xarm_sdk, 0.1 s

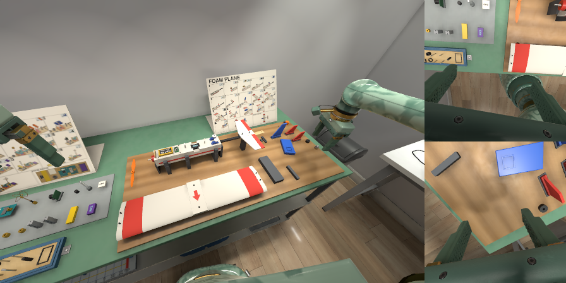R 497 -519 141, 2 0 -100, 99 -17 2, 77. L 365 341 330, 0 0 -100, 0 -100 0, 110. Base. Head -8 46. Camera 150 -11 565, 69 -10 -72, -14 -99 0
right.set_servo_cartesian([496.8, -518.6, 141.0, 179.1, -0.1, 80.3])
right.set_gripper_position(592)
left.set_servo_cartesian([365.1, 341.5, 329.7, 179.8, 0.0, 0.2])
left.set_gripper_position(850)
base.move(0.0, 0.0, 0.0)
head.move(-7.9, 46.1)

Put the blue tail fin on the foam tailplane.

left.set_servo_cartesian([365.1, 341.6, 329.7, 179.8, 0.0, 0.2])
base.move(0.0, -8.7, 1.4)
